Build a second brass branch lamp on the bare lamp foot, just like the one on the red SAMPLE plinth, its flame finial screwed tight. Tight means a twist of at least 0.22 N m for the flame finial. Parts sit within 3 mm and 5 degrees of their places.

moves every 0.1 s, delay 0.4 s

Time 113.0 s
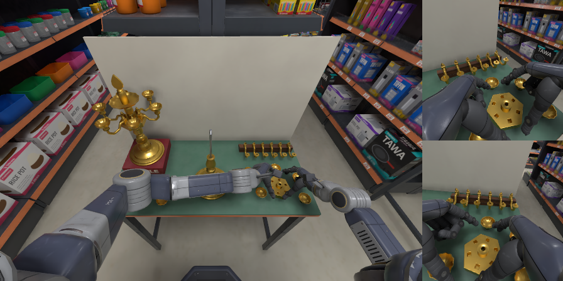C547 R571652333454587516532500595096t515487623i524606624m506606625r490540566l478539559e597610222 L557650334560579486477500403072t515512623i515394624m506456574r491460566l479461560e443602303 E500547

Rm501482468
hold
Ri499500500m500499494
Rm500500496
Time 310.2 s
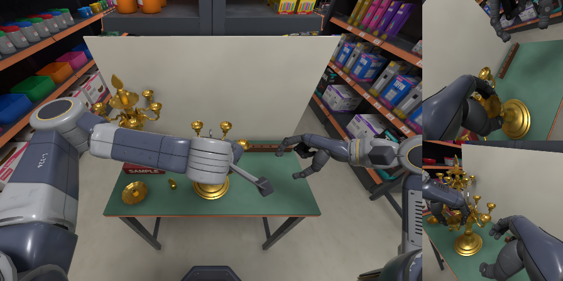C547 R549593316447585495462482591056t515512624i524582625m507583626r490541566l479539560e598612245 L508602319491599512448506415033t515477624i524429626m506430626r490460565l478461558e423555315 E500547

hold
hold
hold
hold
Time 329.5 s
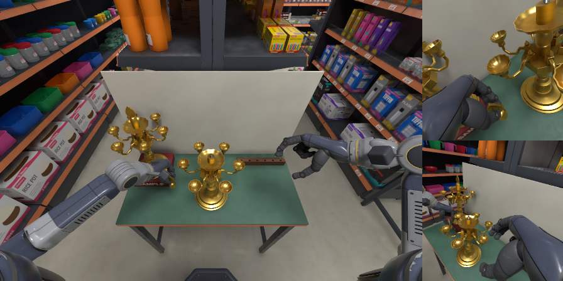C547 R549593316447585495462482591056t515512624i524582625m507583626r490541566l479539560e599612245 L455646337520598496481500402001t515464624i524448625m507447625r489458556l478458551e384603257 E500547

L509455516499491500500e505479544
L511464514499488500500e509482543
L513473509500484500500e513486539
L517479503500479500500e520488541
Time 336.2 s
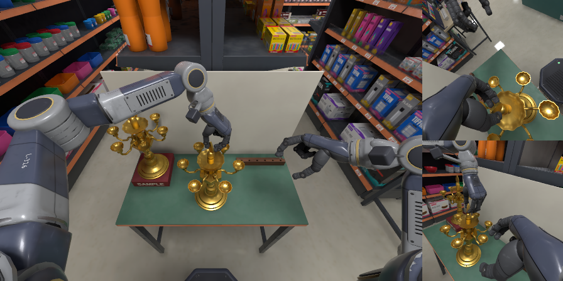C547 R549593316447585495462482591056t515512624i524582625m507583626r490541566l479539560e598612245 L497603342473596501405473517014t516468625i524439625m506439626r490460566l478461560e417553313 E500547

L500472502502467501500e494481497
L500477502500446500500t498497499e487482495
L500491502500442500500t500499500i500499500e485486494
L499498503500442500500t500501500i500498500e484488493
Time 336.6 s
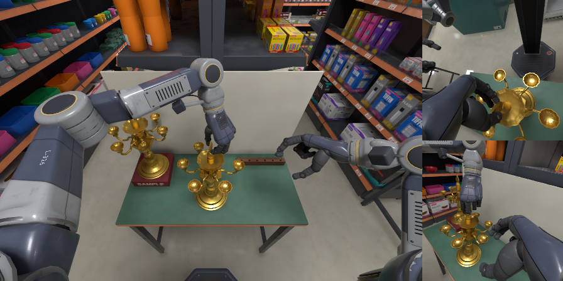C547 R549593316447585495462482591056t515512624i524582625m507583626r490541566l479539560e598612245 L497602342477594525438466571014t516469625i524440626m506439626r490460566l478461560e427553316 E500547

L499499503500441499500
L498500503501441499500e490480492
L497500502500442500500
L497499501500442500500e503476494
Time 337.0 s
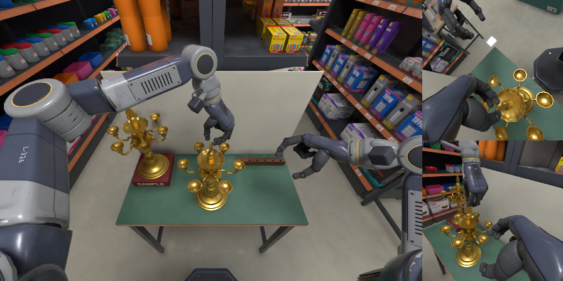C547 R549593316447585495462482591056t515512624i524582625m507583626r490541566l479539560e598612245 L497595343465594502407465505011t514466624i524441625m506439626r490460566l478461560e422546314 E500547

L497499500500441499500t501500500
L496499500500441499500e508492500
L495500500500441500500e512498503
L495500499500441500500e515503506
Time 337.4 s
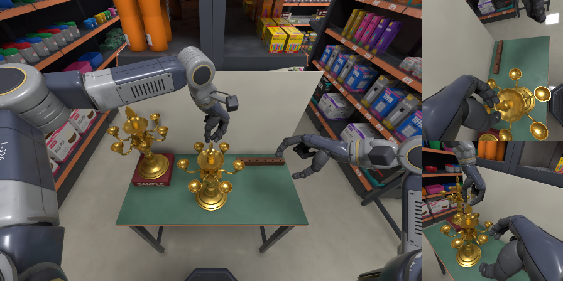C547 R549593316447585495462482591056t515512624i524582625m507583626r490541566l479539560e598612245 L497595343476594474437465431012t514467624i524440625m506439626r490460566l478461560e418538310 E500547

L495499498500442500500e517502506
L496500496500442500500e519498504
L497499495500444500500e519497503
L498499497500464501500
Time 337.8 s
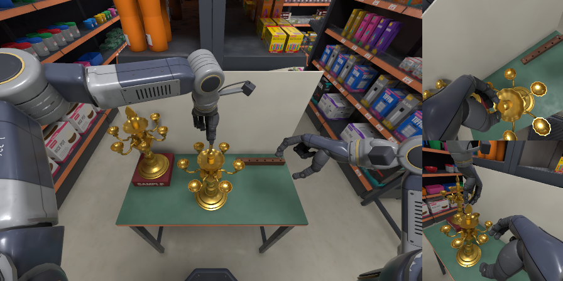C547 R549593316447585495462482591056t515512624i524582625m507583626r490541566l479539560e598612245 L496595343505594466514466407012t515467624i524440625m506439626r490460566l478461560e421532310 E500547

L498499498500487501500
L498500499
L498500499
L499500499500500499500
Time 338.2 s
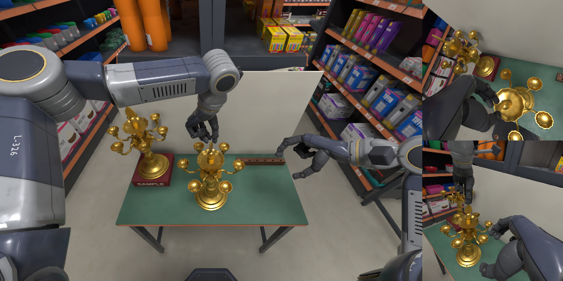C547 R549593316447585495462482591056t515512624i524582625m507583626r490541566l479539560e598612245 L496595343529594481578466448012t515467624i524440625m506439626r490460566l478461560e428532311 E500547

hold
L499507498500498500500
L497523498500494500500
L497527499500504500500
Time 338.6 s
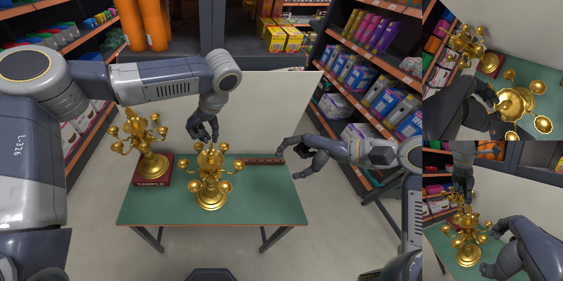C547 R549593316447585495462482591056t515512624i524582625m507583626r490541566l479539560e598612245 L495595343529594483581466452012t515467624i524440625m506439626r490460566l478461560e430532312 E500547

L499515501500528500500e492506500
L501503502500546500500e486500497
L502499501500552499500
L503499500500553499500e484507498
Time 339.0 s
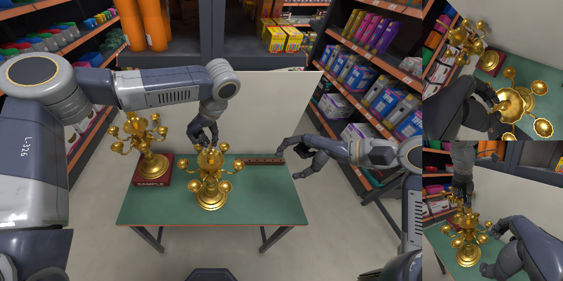C547 R549593316447585495462482591056t515512624i524582625m507583626r490541566l479539560e598612245 L495602343530594484582466455012t515467624i524440625m506439626r490460566l478461560e429534313 E500547

L504499499501553500500
L504499498501553500500e486510498
L504499497500553500500t499500501e488513499
L503499497500553500500i500502500e492516501
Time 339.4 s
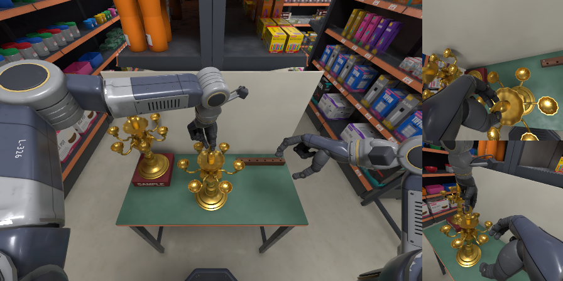C547 R549593316447585495462482591056t515512624i524582625m507583626r490541566l479539560e598612245 L495604343513594468536465413014t516467624i524438626m506439626r490460566l478461560e424537312 E500547

L503500496500553499500t499500500
L502500495500553499500i500503499e497517502
L501500495500553500500e502515503
L500499495501553500500e506515504
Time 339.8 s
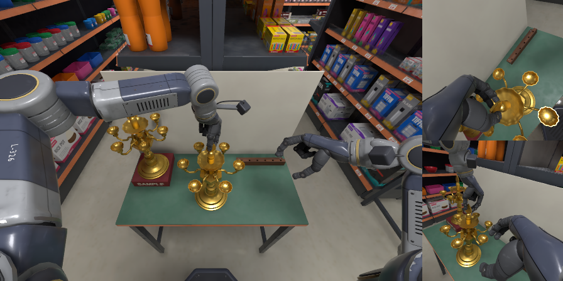C547 R549593316447585495462482591056t515512624i524582625m507583626r490541566l479539560e598612245 L496603343486594469462466414014t515468625i524438626m506439626r490460566l478461560e419541311 E500547

L499499494501553500500i500503499e510515505
L498499494500554500500t500499500e512514505
L498500495500554500500e517509506
L497500496500553500500e517506505
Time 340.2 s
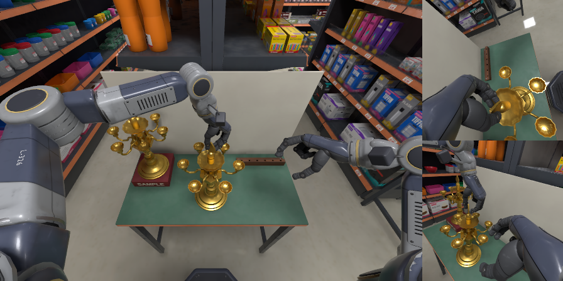C547 R549593316447585495462482591056t515512624i524582625m507583626r490541566l479539560e598612245 L497604343468594488412466468014t515468625i524439625m506439626r490460566l478461560e417548312 E500547

L496499496500553500500e518504505
L496492497500532500500
L499477500500487500500
L500473502500454500500i499503499e489483496
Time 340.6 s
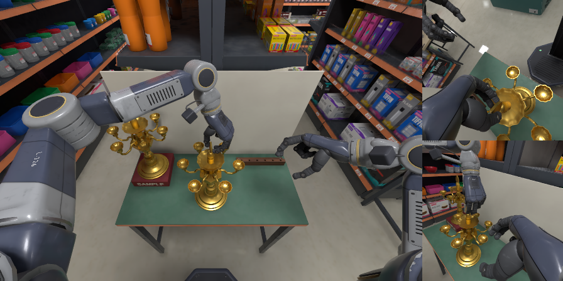C547 R549592316447585495462482591056t515512624i524582625m507583626r490541566l479539560e598612245 L497603342470594515416466542014t515468625i524439625m506439626r490460566l478461560e422553314 E500547

L500484503500443500500i500502500e484484494
L499495503500441500500i500499501e484489494
L499499503500441500500i500498501e487486494
L499500503500442500500
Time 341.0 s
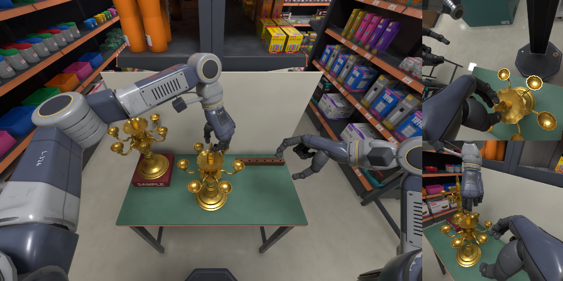C547 R549593316447585495462482591056t515512624i524582625m507583626r490541566l479539560e597613245 L496598342472594520423466554012t515468625i524441625m506439626r490460566l478461560e425553315 E500547

L498500502500442500500e493482494
L497500501501441500500
L496499501501441500500e502479495
L496499501500442499500e507479496
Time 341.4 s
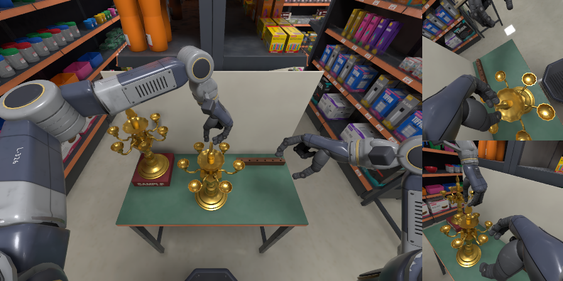C547 R549593316447585495462482591056t515512624i524582625m507583626r490541566l479539560e598612245 L496595343467594490410465474012t515467625i524440626m506439626r490460566l478461560e419546313 E500547

L496499500500442499500e512481498
L495499499500441500500e514493502
L495500498500441500500e516501505
L496500497500441500500e518500505
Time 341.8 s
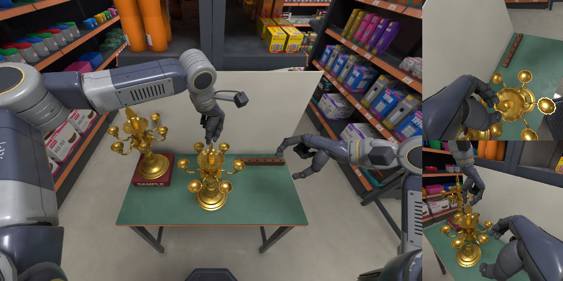C547 R549593316447585495462482591056t515512624i524582625m507583626r490541566l479539560e598612245 L496596343486594469463466414013t515467625i523440626m506439626r490460566l478461560e418537310 E500547

L496499496500441500500e520497504
L497507496500453500500e516501504
L498522497500476500500
L499527500500505500500
